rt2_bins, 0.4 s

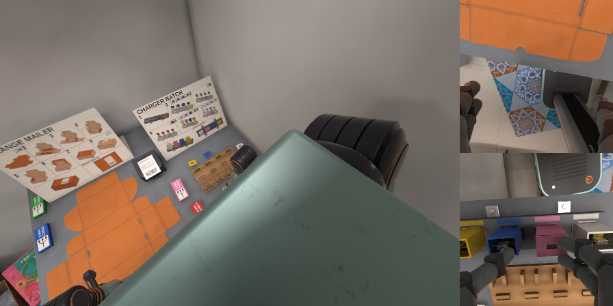R 257 -261 97, 0 0 -100, 14 99 0, 51, tips 0 -35 145, 12 33 146, -12 33 147. L 251 268 141, 0 0 -100, 0 -100 0, 126, tips 0 75 145, 12 -74 147, -12 -74 147. Base. Camera 103 -50 816, 36 -35 -87, -69 -72 0

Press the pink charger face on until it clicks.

0 127 122 116 128 128 128 151 128 128 128 128 128 128 128 128 128 128 128 128 128 128 128 0 128 128 128 128 128 128 128 128 128 128 128 128
